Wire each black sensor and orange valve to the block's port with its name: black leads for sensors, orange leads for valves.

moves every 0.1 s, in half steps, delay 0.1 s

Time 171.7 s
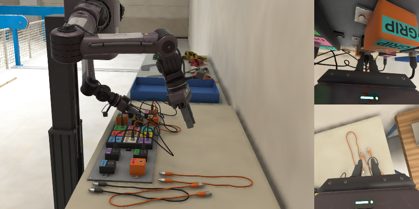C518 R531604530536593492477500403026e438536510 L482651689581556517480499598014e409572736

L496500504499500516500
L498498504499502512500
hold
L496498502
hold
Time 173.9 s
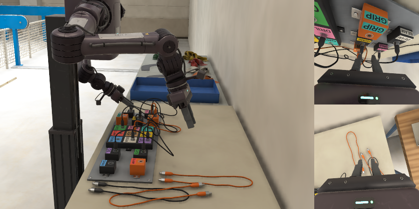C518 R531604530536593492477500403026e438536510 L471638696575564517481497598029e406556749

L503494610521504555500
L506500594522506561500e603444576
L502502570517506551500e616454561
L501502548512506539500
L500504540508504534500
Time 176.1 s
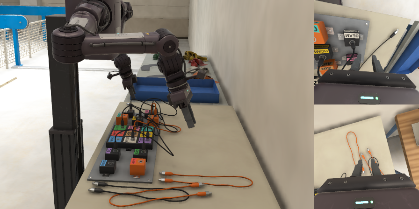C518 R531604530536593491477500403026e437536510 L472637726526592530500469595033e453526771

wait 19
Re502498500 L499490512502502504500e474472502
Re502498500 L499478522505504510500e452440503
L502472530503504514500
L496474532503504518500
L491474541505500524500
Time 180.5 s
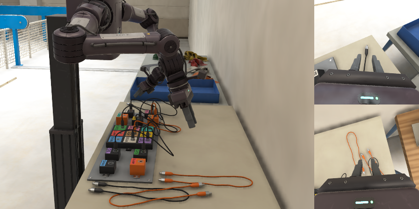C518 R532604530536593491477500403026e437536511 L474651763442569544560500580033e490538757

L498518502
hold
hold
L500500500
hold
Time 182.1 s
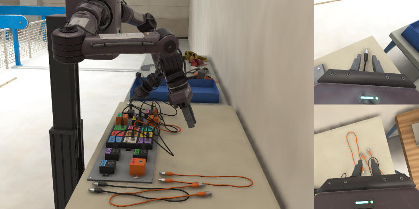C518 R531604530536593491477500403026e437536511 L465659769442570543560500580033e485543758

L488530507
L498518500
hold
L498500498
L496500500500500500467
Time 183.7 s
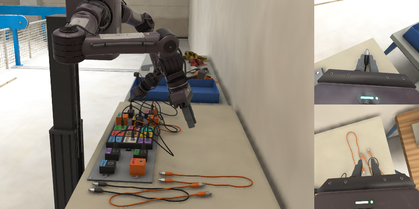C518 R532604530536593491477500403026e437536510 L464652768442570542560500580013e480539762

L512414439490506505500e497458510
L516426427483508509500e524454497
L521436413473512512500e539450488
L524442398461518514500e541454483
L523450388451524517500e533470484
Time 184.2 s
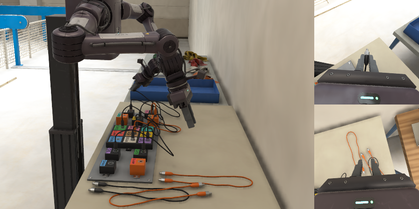C518 R532604530536593491477500403026e437536510 L470633746441574533567522571013e485526762

L521460384445528517500e527484484
L523470382441530514500e529490482
L526476378436530510500e531492480
L526482378434532508500e533496478
L526488378434534504500
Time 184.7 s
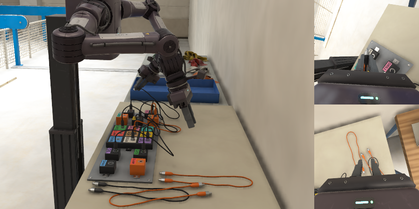C518 R532604530536593491477500403026e437536510 L477624714438578508577559526013e492523757

L529494378434534498500
L527498378434532494500
L527504380433532492500
L527508380433532488500e536514468
L528514378435532484500
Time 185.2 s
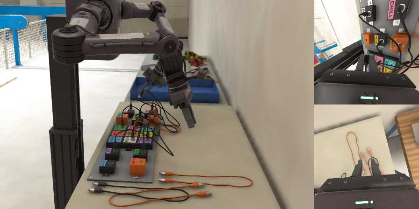C518 R532604530536593491477500403026e437536510 L485624677440577477577548459013e501526750

L528520376437532480500
L528526376441528478500
L528534378444524477500
L525546388455520479500
L522558404469512484500e530550432
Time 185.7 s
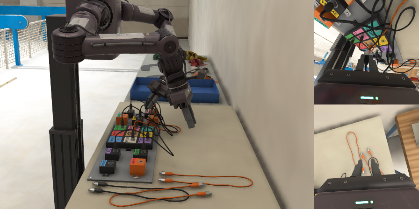C518 R532604530536593491477500403026e437536510 L492634645445571456568507427013e510537736

L516562431481506489500
L510558461
L505546484
L500530498
L498518502
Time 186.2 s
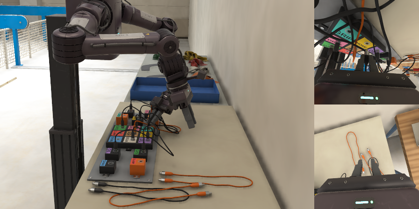C518 R532604530536593492477500403026e437536510 L494646638446570453567501425013e513546725

L500512502
L500508500
L498504500
hold
hold
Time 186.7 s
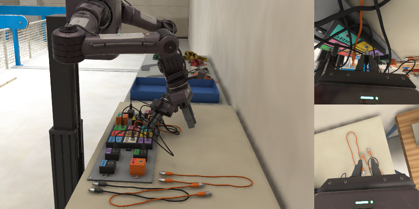C518 R532604530536593492477500403026e437536510 L495648637447570453567500426013e513547725

hold
hold
L498498502
L498498504
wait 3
L496504502
L494510502
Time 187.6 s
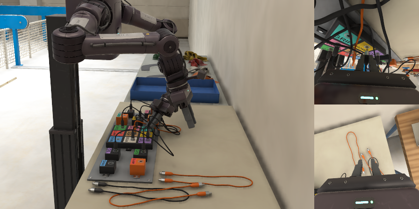C518 R532604530536593491477500403026e437536510 L495648638447570452567500426013e513547725

L494512502498500500500
L498512502496500502500
L498514502496500504500
L498514502496500504500
L496518502
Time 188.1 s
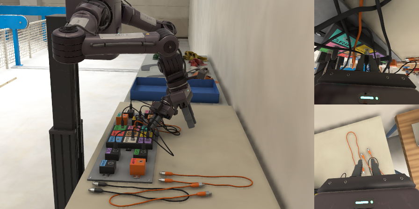C518 R532604530536593491477500403026e437536510 L494651638445567451567500425013e512550724

L496520502
L494524500
L494524500
hold
hold
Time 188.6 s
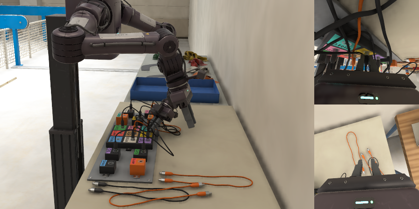C518 R531604530536593491477500403026e437536511 L494653638443565450567500425013e512551722

L496508502505500492500
L498496504507500490500
L498494504506500494500
L498494502502500498500
hold
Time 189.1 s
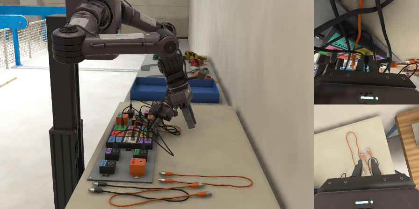C518 R532604530536593492477500403026e437536510 L494653638446570452566500425013e512550723

hold
hold
hold
L498494504500500500515
hold
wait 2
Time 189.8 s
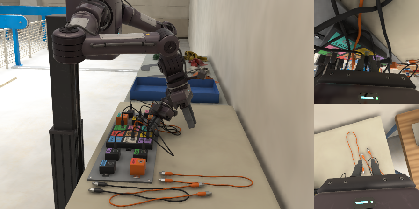C518 R532604530536593492477500403026e437536510 L494652637447570452567500425021e512550723

hold
hold
hold
hold
hold
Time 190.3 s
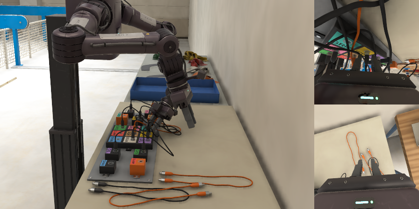C518 R532604530536593492477500403026e437536510 L494652638447570452567500425028e512550723

hold
L511476515
L526450528
L532426534e504442536
L530410538
L531406550
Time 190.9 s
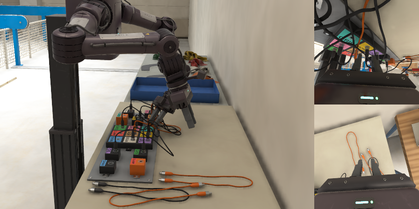C518 R532604530536593492477500403026e437536510 L500640644447570452567500426028e512539732

L532412562
L535424576500502498500
L537436586502502492500
L540446594503506484500
L542452598504508474500e459440545
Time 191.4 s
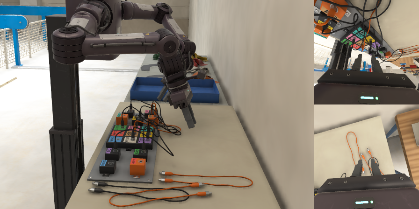C518 R532604530536593492477500403026e437536510 L510619663450573453566497425028e503523747

Re502498500 L544460601508512465500e453446543
L545466605511514457500e439470550
L545472607515518453500e433484552
L547474611519520449500
L547478613523522446500
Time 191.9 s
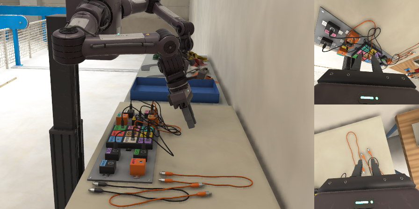C518 R532604530536593492477500403026e437536511 L523609691477591466551482416028e485514761

L547482615527524446500
L549486617531526446500
L549490617535526448500
L547492615535524452500
L545494607534522460500
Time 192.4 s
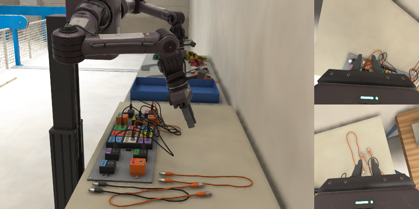C518 R532604530536593491477500403026e437536511 L537605722520598492522488403028e462520770

L536496590524514472500
L528498568515506483500
L516498537
hold
hold
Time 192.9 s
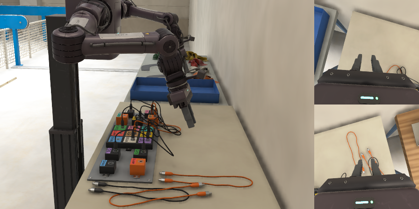C518 R532604531536593491477500403026e437536511 L544604740537593504512500401028e454524771

L496500500
hold
R494500502
R494504504504504500500
R492510506508508502500
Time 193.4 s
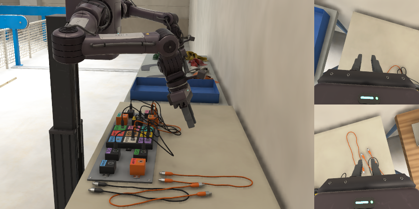C518 R531604531536593492476500403026e437537511 L544604740537593504512500401028e454524771

R491516511510510503500
R489520517514514505500
R487526523520520505500 L498498500500502500500
R486530531522522507500
R482534539527524510500
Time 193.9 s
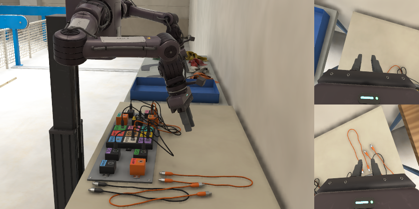C518 R530610535532595500462513408026e438540511 L544604740537593504511500401028e454524771

R485536543529528512500e514526507
R485540551531532514500e516526507
R486540559531532516500e519530509
R482540567533534520500e523532511
R483538575534536524500e529532512
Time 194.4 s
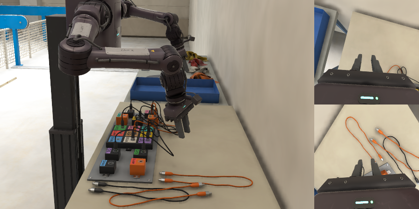C518 R526621550521596520436529429026e442547513 L544604740537593504511500401028e454524771

R481536581532536528500e533532514
R481532585532534532500e537530516
R479530587530534534500e543528517
R478526592526534538500e547526519
R476522590523534543500e551522521
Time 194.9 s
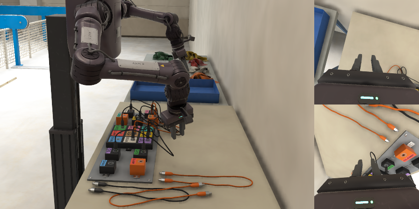C518 R521631573504590543409521464026e452554517 L544604740537593504511500401028e454524771

R473518586517532545500e558518522
R473514580513530547500e560514524
R471512574507528550500e564506524
R470510562499528552500e566498526
R469508550493526551500e566494528
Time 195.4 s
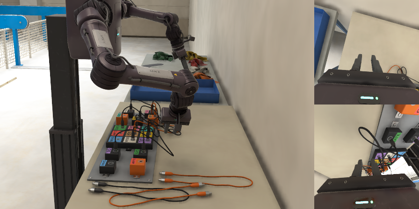C518 R514635596480580556402480493026e468557524 L544604740537593504511500401028e454524771

R470508538487526551500e566488528
R473508524481526549500e566480528
R478506507473526546500e564474528
R482506493469526544500e562470530
R487504483464526540500e558466530
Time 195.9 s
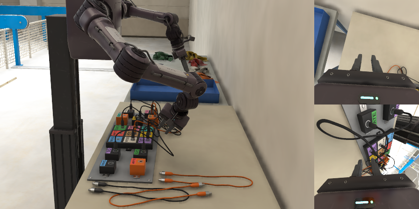C518 R508638602455575549427438528026e485551531 L544604740537593504511500401028e454524771

R494502470460526537500e554460531
R501500458456528531500e550456529
R507498445454528527500e544454527
R512494435451530523500e538454526
R516490431453530519500e536456526
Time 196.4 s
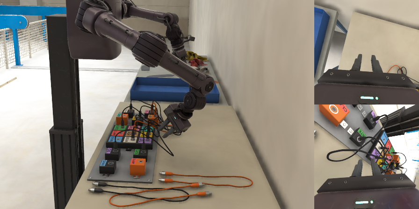C518 R509638592445577533455440566026e497539537 L544604740537593504511500401028e454524771

R520486431455528513500e530452524
R522484431454528509500e525456522
R522480433458528509500e524460525
R522478435462526506500e519466523
R522476439466524502500e515466517
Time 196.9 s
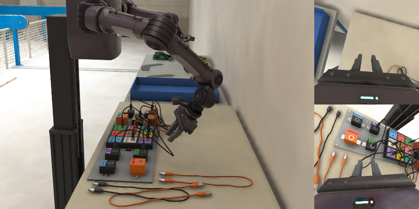C518 R516633572442581514486474595026e503527542 L544604740537593504511500401028e454524771

R521476447470522500500e511468515
R519476453474518500500e511474517
R514478461478516501500e513480517
R510482469482512499500e509482515
R506488476488508499500
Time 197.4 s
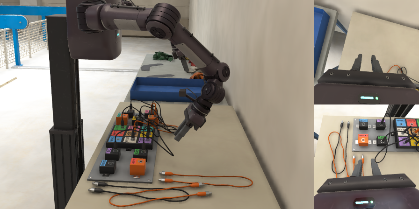C518 R521628560444582505502495600026e505519545 L544604740537593504511500401028e454524771

R503492486494506500500
hold
hold
R496532498500498498507
R498566498
